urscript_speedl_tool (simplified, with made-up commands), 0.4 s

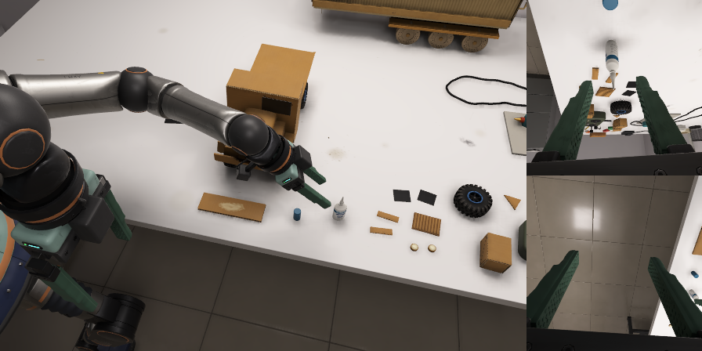R -197 436 201, 0 100 0, 24 0 97, 80. L 103 676 470, 61 79 4, -8 1 100, 49. Camera 779, -2 80 60, 100 2 0

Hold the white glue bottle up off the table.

right: speedl(in_tool([0.000, 0.000, 0.000, 0.00, 0.00, 0.00]), a=5)
right: rq_move(0)
left: speedl(in_tool([0.002, -0.003, 0.090, 0.00, 0.00, 0.00]), a=5)
left: rq_move(109)
